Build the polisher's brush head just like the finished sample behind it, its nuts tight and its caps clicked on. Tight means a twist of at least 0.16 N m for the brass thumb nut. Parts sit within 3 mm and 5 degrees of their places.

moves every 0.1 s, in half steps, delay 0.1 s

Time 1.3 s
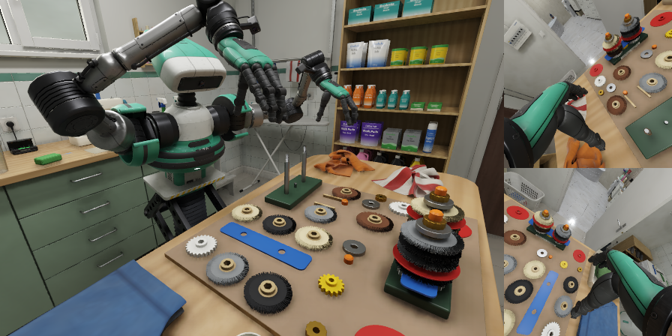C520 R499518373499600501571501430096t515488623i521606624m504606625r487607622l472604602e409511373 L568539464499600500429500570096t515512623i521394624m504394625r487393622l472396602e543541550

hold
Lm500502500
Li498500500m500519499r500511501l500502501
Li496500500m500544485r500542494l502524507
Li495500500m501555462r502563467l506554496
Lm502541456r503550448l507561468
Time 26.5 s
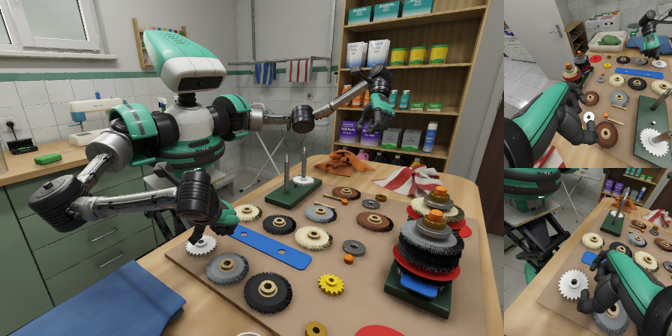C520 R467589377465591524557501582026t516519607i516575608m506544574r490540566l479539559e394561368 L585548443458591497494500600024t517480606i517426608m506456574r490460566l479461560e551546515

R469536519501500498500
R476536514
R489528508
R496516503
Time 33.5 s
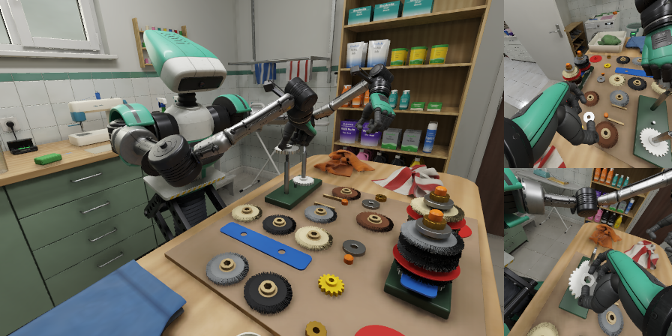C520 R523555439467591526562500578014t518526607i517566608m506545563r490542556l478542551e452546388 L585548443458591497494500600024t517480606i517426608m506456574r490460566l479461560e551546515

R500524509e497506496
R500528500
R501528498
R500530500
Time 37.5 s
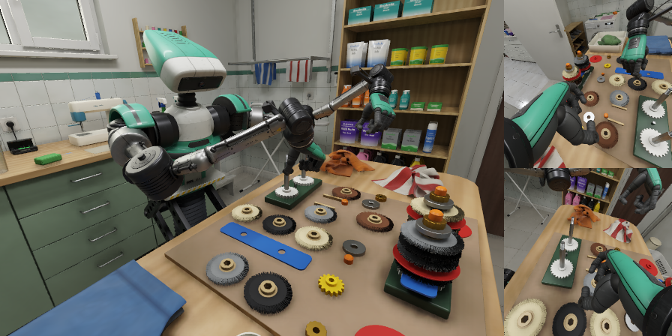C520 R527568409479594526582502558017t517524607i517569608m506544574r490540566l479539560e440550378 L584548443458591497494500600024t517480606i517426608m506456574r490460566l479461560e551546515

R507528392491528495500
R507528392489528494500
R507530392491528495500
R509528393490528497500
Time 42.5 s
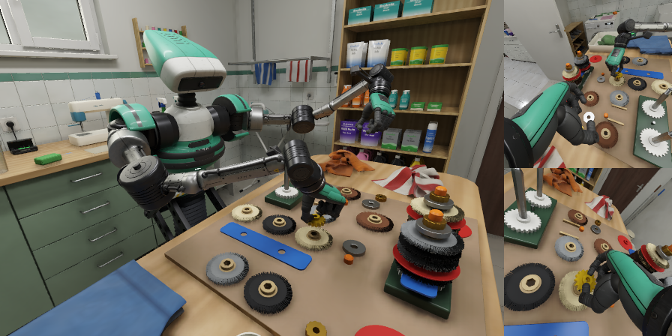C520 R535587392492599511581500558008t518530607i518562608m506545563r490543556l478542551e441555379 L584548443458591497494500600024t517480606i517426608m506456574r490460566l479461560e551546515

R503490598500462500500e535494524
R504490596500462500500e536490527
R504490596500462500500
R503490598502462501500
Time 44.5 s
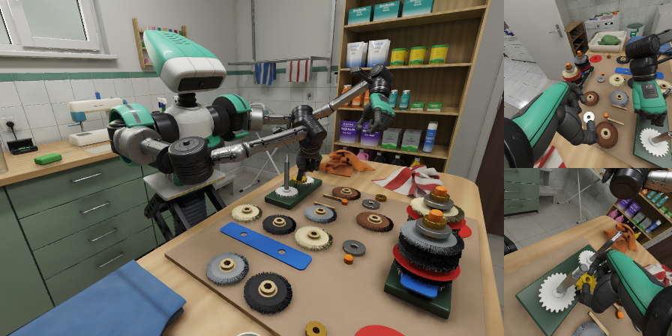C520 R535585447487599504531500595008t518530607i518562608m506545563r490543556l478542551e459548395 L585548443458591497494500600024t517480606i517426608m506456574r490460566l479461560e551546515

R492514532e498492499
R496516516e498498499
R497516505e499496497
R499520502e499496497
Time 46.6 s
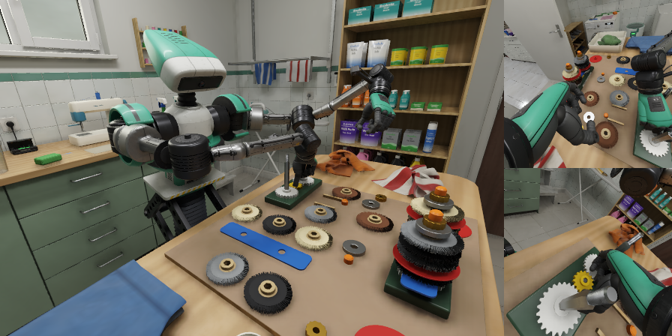C520 R534589452487599504530500595034t516513612i515581614m506544573r490540565l479539557e458544395 L585548443458591497494500600024t517480606i517426608m506456574r490460566l479461560e551546515

R499402502t501485513i500515512l500500502e501436503
R498392499t501483506i500511504e501428507
R493396487t501486501i500510498e494440503
R486406472i500508498l500500501e488464493
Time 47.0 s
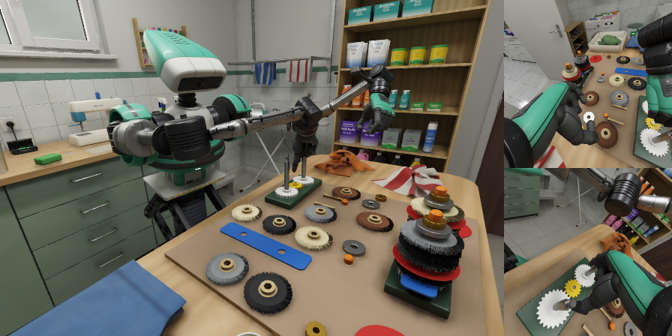C520 R533567451487599504530500595064t516493624i515600625m506543574r490541566l479539559e458531395 L585548443458591497494501600024t517480606i517426608m506456574r490460566l479461560e551546515

R472440443t499495499
R459476418
R463496422499506502500
R474500447499514502500
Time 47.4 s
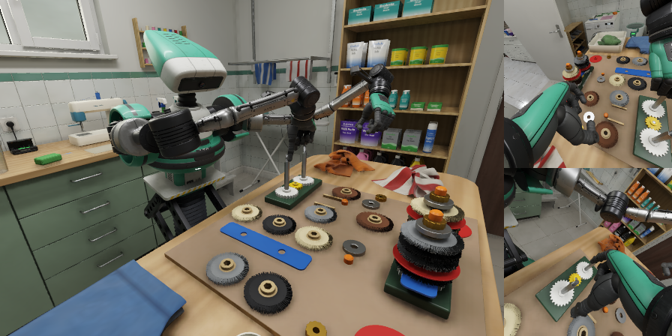C520 R527559437488599504532500595071t515488623i515605624m506543574r490541566l478539560e451530387 L584548443458591497494500600024t517480606i517426608m506456574r490460566l479461560e551546515

R486500472497524501500
R491500484496532500500e461484472
R492500489494536499500
R492498489495538497500
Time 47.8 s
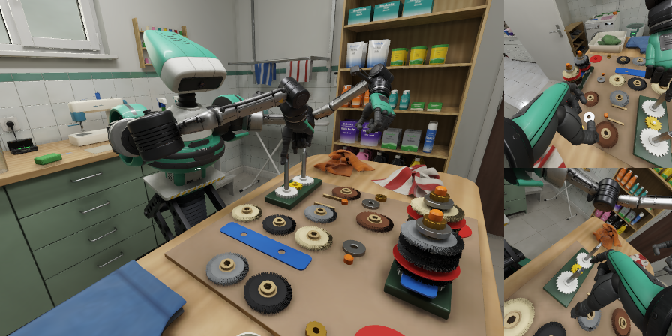C520 R524560432488599504551503586071t515488623i515605624m506543574r490541566l478539560e443528381 L585548443458591497494501600024t517480606i517426608m506456574r490460566l479461560e551546515

R493500487495538497500
R493500487496538498500
R494498490496538498500
R494498490495538497500
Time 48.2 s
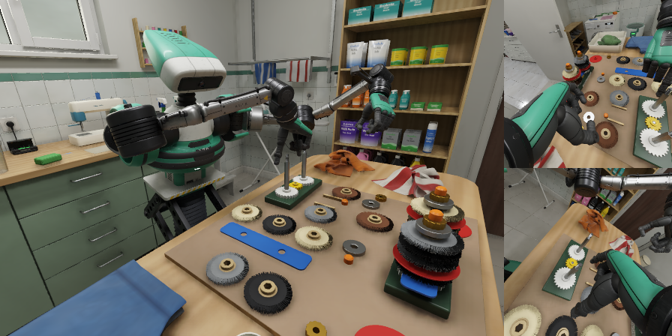C520 R523560429491600504573504568071t515488623i515605624m506543574r490541566l478539560e436525377 L584548443458591497494500600024t517480606i517426608m506456574r490460566l479461560e551546515

R492500489494538499500e470470492
R492498489496538500500e474468497
R493498487496538498500e471466498
R492500489495536497500
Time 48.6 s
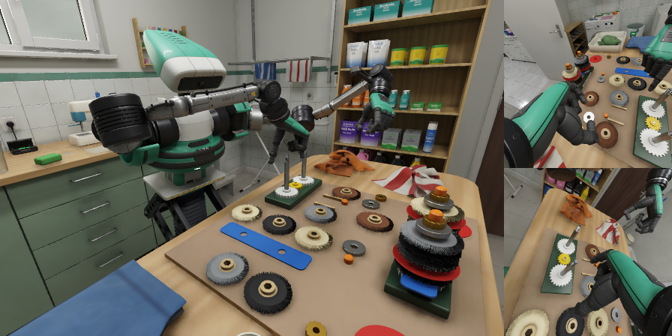C520 R522560427493600503589505545071t515488623i515605624m506543574r490541566l478539560e430518376 L584548443458591497494500600024t517480606i517426608m506456574r490460566l479461560e551546515

R492498489494538499500
R494498490494538499500
R495498488495538497500
R494500490495538497500
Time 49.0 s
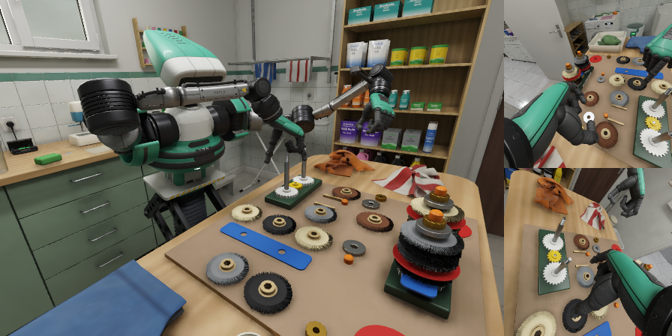C520 R521560424494600500598505519071t515488623i515605624m506543574r490541566l478539560e426512377 L584548443458591497494500600024t517480606i517426608m506456574r490460566l479461560e551546515

R492500489494538499500
R492500489496538500500e494468515
R493500487496538500500
R493500487494538499500
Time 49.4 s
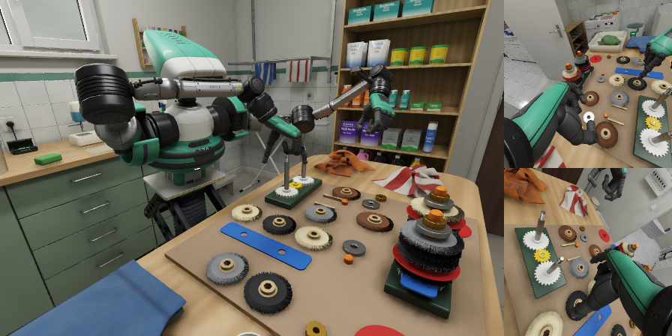C520 R519560422495600498599505490071t515488623i515605624m506543574r490541566l478539560e425506379 L584548443458591497494500600024t517480606i517426608m506456574r490460566l479461560e551546515

R492500489495538497500
R493502487495538497500
R493502487494538499500
R493502487494538499500e510474524
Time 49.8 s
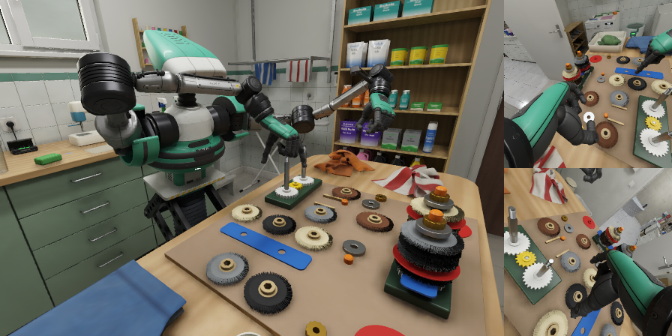C520 R518560419496600496593503463071t515488623i515605624m506543574r490541566l478539560e426502383 L584548443458591497494500600024t517480606i517426608m506456574r490460566l479461560e551546515

R493504487496538500500e512476525
R492504486496536500500
R484514471496528500500
R477526451496518498500
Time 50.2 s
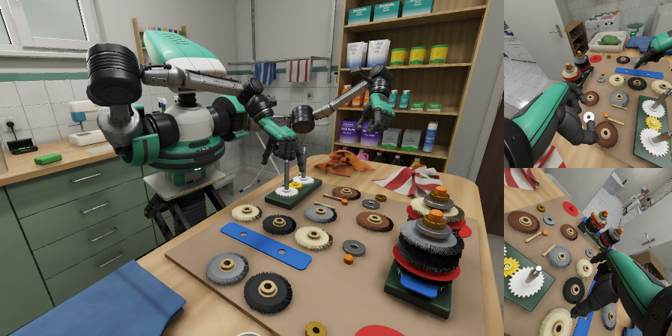C520 R516562415495600494581500441071t515488623i515605624m506543574r490541566l478539560e427498386 L585548443458591497494501600024t517480606i517426608m506456574r490460566l479461560e551546515

R467542431
R461552421500502500500e451524461
R460560416e445526463
R460560416
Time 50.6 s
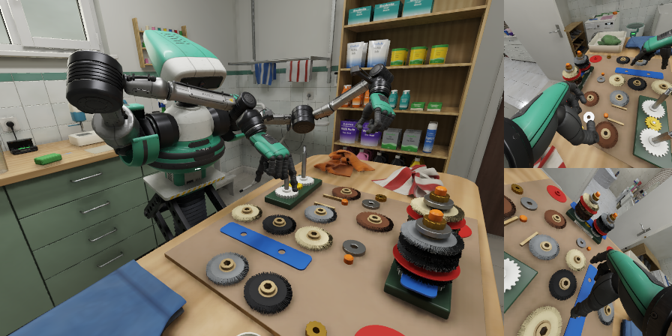C520 R509572399495600494578500438071t515488623i515605624m506543574r490541566l478539560e417503379 L584547443458591497494501600024t517480606i517426608m506456574r490460566l479461560e551546515

R461558421
R464550428
R473540446
R483524465
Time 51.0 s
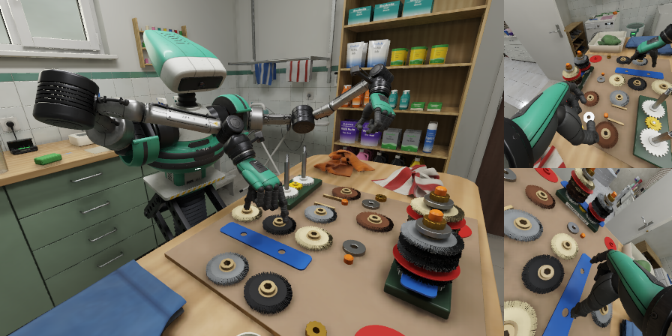C520 R501583384495600494579500438071t515488623i515605624m506543574r490541566l478539560e407511372 L584548443458591497494500600024t517480606i517426608m506456574r490460566l479461560e551546515

R491512484
hold
hold
hold
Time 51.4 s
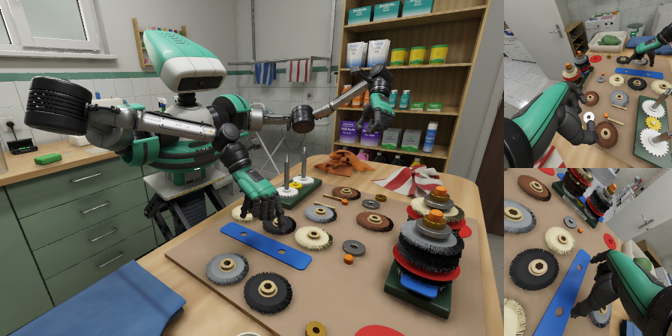C520 R500585382495600494579500438071t515488623i515605624m506543574r490541566l478539560e406512372 L584548443458591497494500600024t517480606i517426608m506456574r490460566l479461560e551546515

hold
hold
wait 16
R499512502
R499528502e509502500
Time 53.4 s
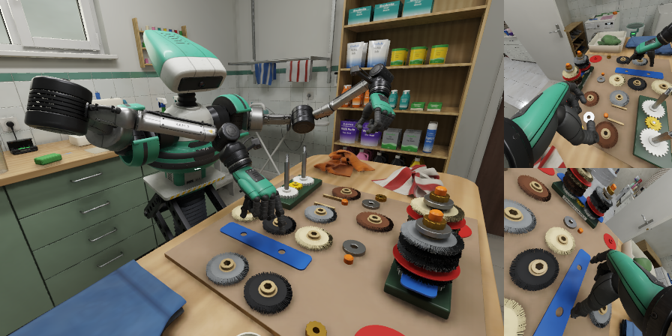C520 R500586382495600494578500438071t515488623i515605624m506543574r490541566l478539560e406513372 L584548443458591497494500600024t517480606i517426608m506456574r490460566l479461560e551546515

R496544503499500502500
R496550503
R499546502
R499536502
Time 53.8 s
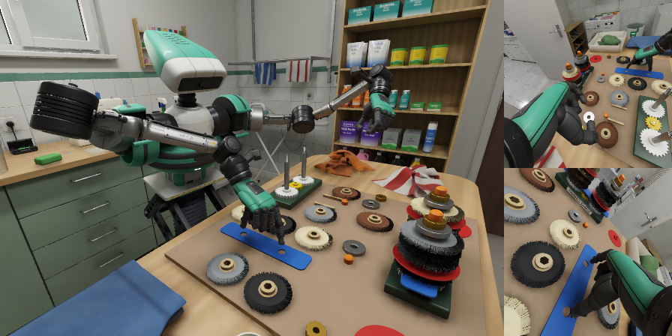C520 R500595382494600493578501438071t515488623i515605624m506543574r490541566l478539560e408514371 L585548443458591497494500600024t517480606i517426608m506456574r490460566l479461560e551546515

R498518499
hold
R500500500
hold
hold
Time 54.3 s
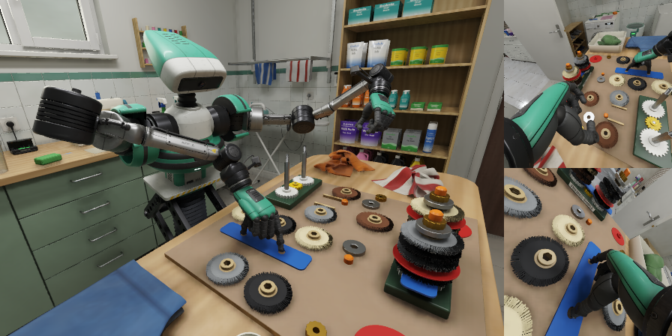C520 R500598382494600493578500438071t515488623i515605624m506543574r490541566l478539560e410517370 L584548443458591497494500600024t517480606i517426608m506456574r490460566l479461560e551546515

hold
R500502500
hold
R497504501
hold
R500504500
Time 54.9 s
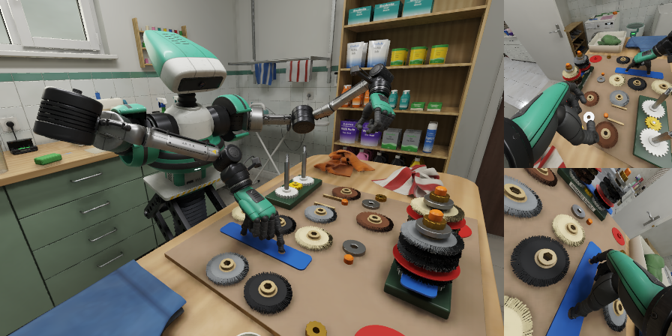C520 R500599382494600493578500438071t515488623i515605624m506543574r490541566l478539560e410517370 L584548443458591497494500600024t517480606i517426608m506456574r490460566l479461560e551546515

hold
hold
hold
R498496499
R498494499497498496500
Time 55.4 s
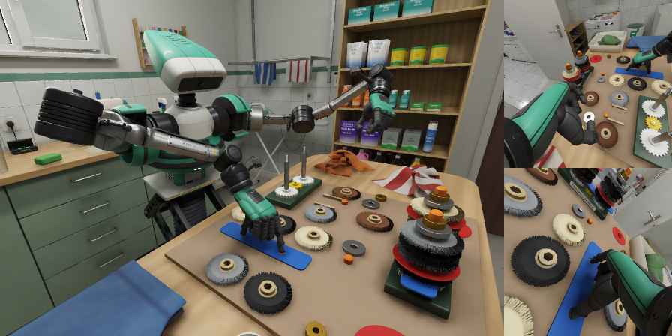C520 R500599382494600494578501438072t515487623i515605624m506543574r490541566l478539560e410517370 L584548443458591497494500600024t517480606i517426608m506456574r490460566l479461560e551546515

R500494500
R502498501
R504502500
R502506501
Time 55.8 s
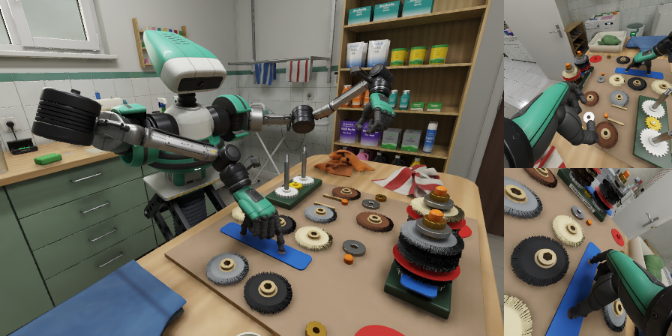C520 R500598382495600493579499439072t515488623i515605624m506543574r490541566l478539560e409517370 L584548443458591497494500600024t517480606i517426608m506456574r490460566l479461560e551546515

R500504500
hold
hold
hold
hold
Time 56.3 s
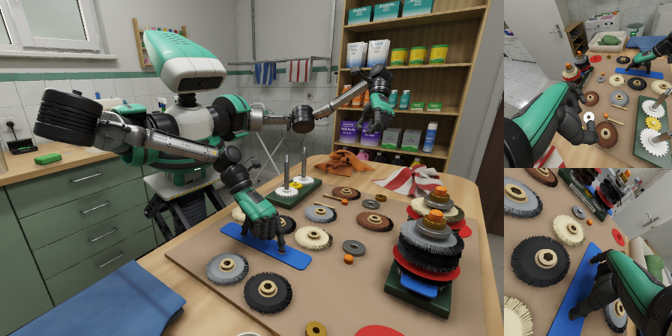C520 R500599382495600493579499439072t515487623i515605624m506543574r490541566l478539560e410517370 L584548443458591497494500600024t517480606i517426608m506456574r490460566l479461560e551546515

R500502500
hold
R500502500
Rt500501500
R500502500
Rt500502500
hold
Rt500503500
Rt500503501
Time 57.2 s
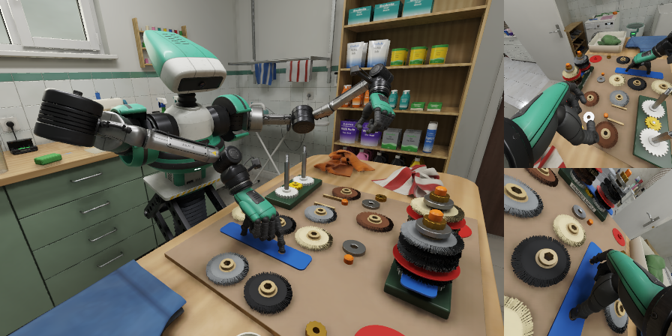C520 R500599382495600493579499439072t515488622i515605624m506543574r490541566l478539560e410518370 L584548443458591497494500600024t517480606i517426608m506456574r490460566l479461560e551546515

Rt501505501
R501502498500502500500
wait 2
Rt501504501
R501502498t501503501
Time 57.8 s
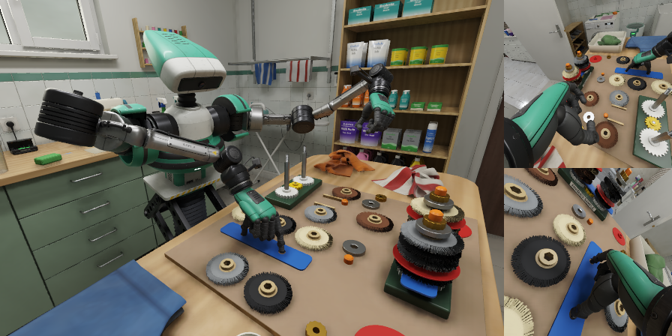C520 R500599382495600493578500438071t515488622i515605624m506543574r490541566l478539560e410517370 L584548443458591497494500600024t517480606i517426608m506456574r490460566l479461560e551546515

hold
hold
hold
hold
Rt502504501
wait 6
R501502494
R504504489
R507504483
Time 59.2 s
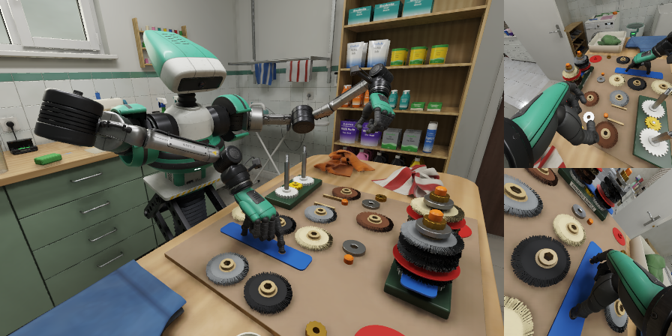C520 R500599382495600493579500438071t516489623i515605624m506543574r490541566l478539560e410518370 L584548443458591497494501600024t517480606i517426608m506456574r490460566l479461560e551546515

R506504481
R507504479
R507504479t499504501
R506504481t498504501
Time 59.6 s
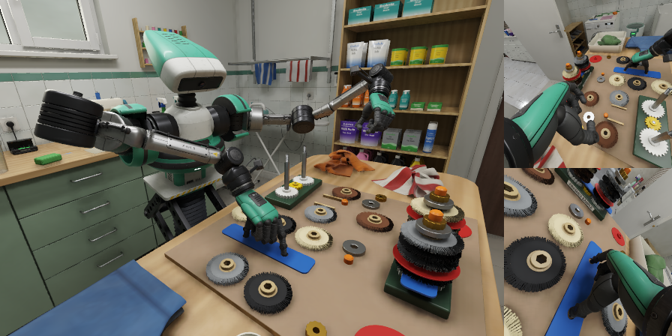C520 R502599379495600494578500438071t518488623i515605624m506543574r490541566l478539560e410518370 L584548443458591497494501600024t517480606i517426608m506456574r490460566l479461560e551546515

R504504484t497504501
R502502488i500501500
Rt496505501
hold
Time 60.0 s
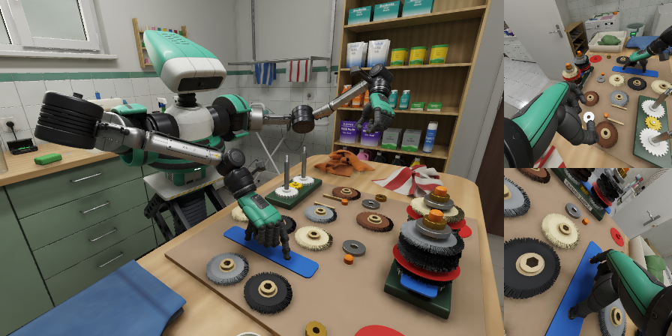C520 R503599376495600493578500438072t517488623i515606624m506543574r490541566l478539560e410519370 L584548443458591497494501600024t517480606i517426608m506456574r490460566l479461560e551546515

Rt497504500
Rt497504500
hold
hold
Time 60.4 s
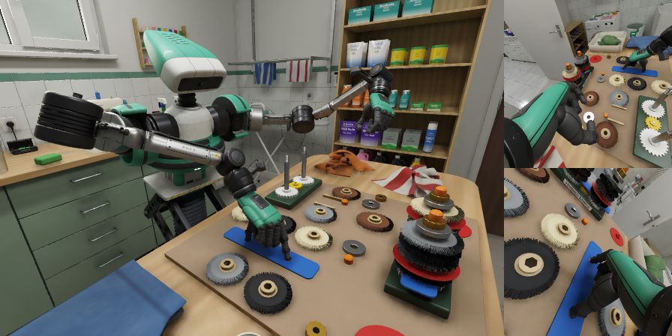C520 R503599376495600493578500438070t516489622i515606624m506543574r490541566l478539560e410519370 L584548443458591497494501600024t517480606i517426608m506456574r490460566l479461560e551546515

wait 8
Rt497503501
hold
hold
hold
hold
hold
hold
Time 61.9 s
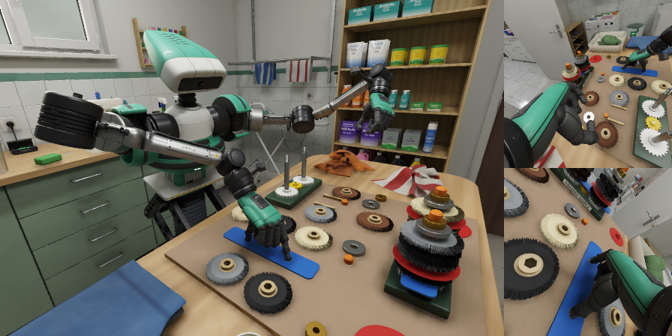C520 R503599376495600493578500438070t515489623i515606624m506543574r490541566l478539560e410519370 L584548443458591497494501600024t517480606i517426608m506456574r490460566l479461560e551546515

Rt498503500
hold
hold
R499504497
Rt498504501
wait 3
R498492499
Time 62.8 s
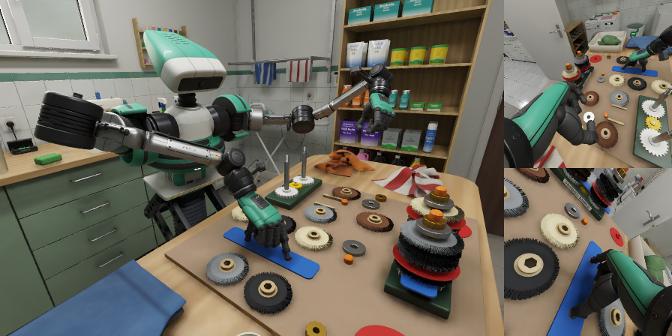C520 R503599376495600493578500438071t515489623i515606624m506543574r490541566l478539560e410519370 L584548443458591497494501600024t517480606i517426608m506456574r490460566l479461560e551546515

R498476499t499509503i500497501
R500448500t501505502i500492502e487478507
R500432500500504500500i500489502e487466511
R499448502500516500500t501498499i500488500
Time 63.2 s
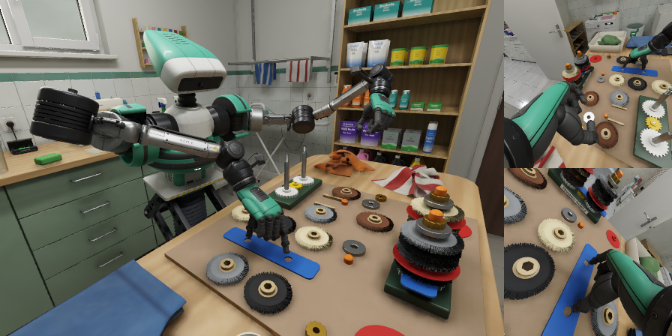C520 R503590376495600493578500437060t515496625i515598626m506543574r490541566l478539560e408515371 L584548443458591497494500600024t517480606i517426608m506456574r490460566l479461560e551546515

R499478502501530498500t500498499i499489494
R500498500501538498500i500489489
R501502498501538498500t500504500i500492494
R502500501500538500500t500512501i500496502m500500499r500500498l501500499
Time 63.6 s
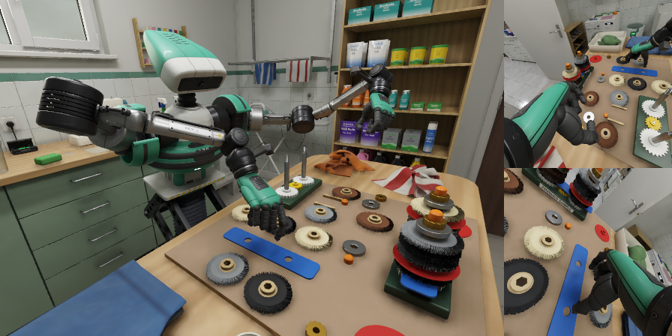C520 R502588376495600495560499420053t515495624i515583617m506543574r490541566l478539560e412513372 L585548443458591497494500600024t517480606i517426608m506456574r490460566l479461560e551546515

R499498502498538499500t500505500i500498494m500500501r500499500l501500500e534490512
R499500502498538499500t500505499
R500500500501538498500t500506494m500500501r500500501
R500500500501538498500t500507492
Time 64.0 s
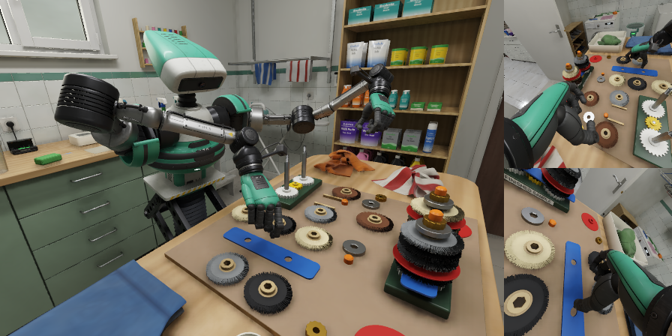C520 R503588376494600496535499406042t515505623i515580611m506543575r490540566l479539559e419512375 L584548443458591497494500600024t517480606i517426608m506456574r490460566l479461560e551546515

R500502500501538498500t500505492
R499500502501538498500t500504492e533496514
R499500502500538500500t500504496i500499500
R500500500500538500500t500504501i500495499m500500498r500500498l500500499
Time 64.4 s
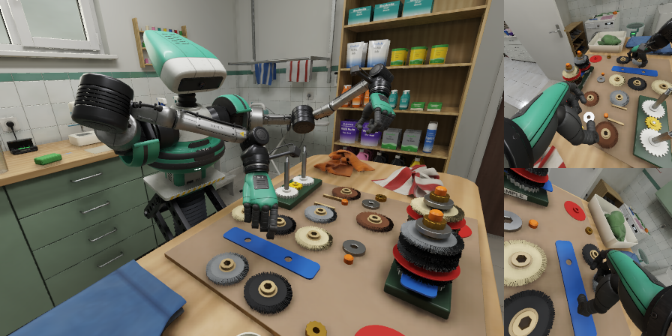C520 R502588376495600498508499400035t515512613i515581611m506543575r490540566l479539560e426511377 L584548443458591497494500600024t517480606i517426608m506456574r490460566l479461560e551546515

R500502500501538498500t500501497i500500501m500500499r499500500l499500500
R500502500501538498500t500499498i500502501
R500500500500538500500t500499497m500500501r500500501l500500501
R498500499500538500500t500499499
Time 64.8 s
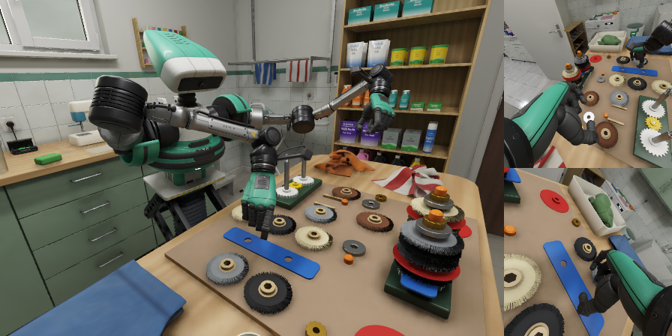C520 R502588376495600500480499402034t515513611i515581612m506543574r490540566l478539560e432514379 L584548443458591497494500600024t517480606i517426608m506456574r490460566l479461560e551546515

R499500502499538497500t500500499e524506511
R499502502499538497500
R500502500501536498500
R498502499501534498500
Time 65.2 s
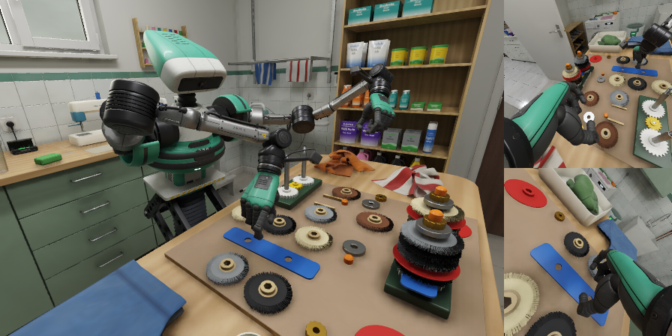C520 R502588376497600501456499410034t515513610i515581612m506543574r490540566l479539560e435515380 L584548443458591497494500600024t517480606i517426608m506456574r490460566l479461560e551546515

R498500499500532500500
R500500500500522500500
R499500502500514500500
Re503496504
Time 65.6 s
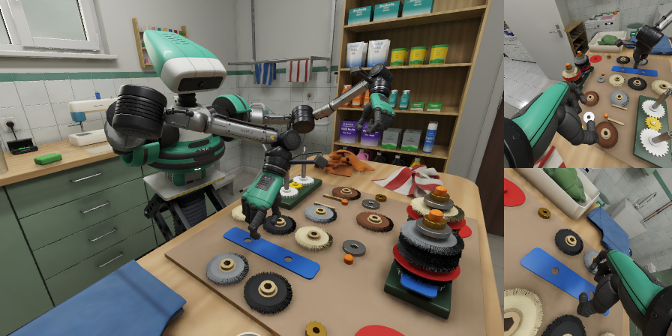C520 R502589376497600502439500421034t515513610i515581612m506543574r490540566l479539560e439517382 L585548443458591497494500600024t517480606i517426608m506456574r490460566l479461560e551546515

hold
hold
R500500500
R501502498
R506510497501500498500
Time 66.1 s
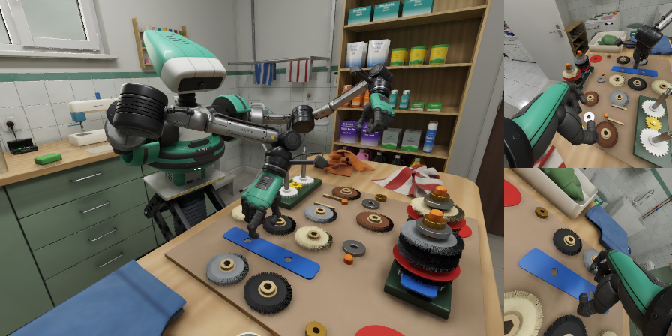C520 R502589376497600502438500421034t515513610i515581612m506543574r490540566l479539560e439517382 L584548443458591497494500600024t517480606i517426608m506456574r490460566l479461560e551546515

R510520494
R514536492504500497500
R515546490
R511544492
